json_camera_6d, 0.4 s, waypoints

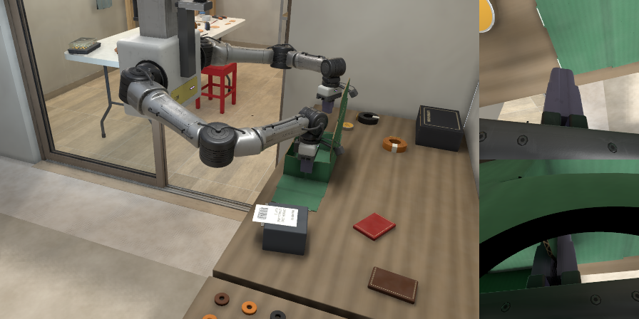R 224 28 1374, -2 87 49, -34 46 -82, 3. L 354 -203 1668, -3 87 49, -76 30 -58, 0. Base. Camera 739, 3 -87 -49
{"right": {"position": [0.224, 0.028, 1.374], "rotation": [0.940, 0.184, -0.286, -0.339, 0.457, -0.822], "gripper": 0.003}, "left": {"position": [0.354, -0.203, 1.668], "rotation": [0.654, 0.389, -0.649, -0.756, 0.303, -0.580], "gripper": 0.000}, "base": [0.000, 0.000, 0.000]}

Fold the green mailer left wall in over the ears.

{"right": {"position": [0.222, 0.036, 1.378], "rotation": [0.940, 0.186, -0.285, -0.339, 0.454, -0.824], "gripper": 0.000}, "left": {"position": [0.360, -0.185, 1.707], "rotation": [0.859, 0.272, -0.434, -0.511, 0.409, -0.756], "gripper": 0.001}, "base": [0.000, 0.000, 0.000]}
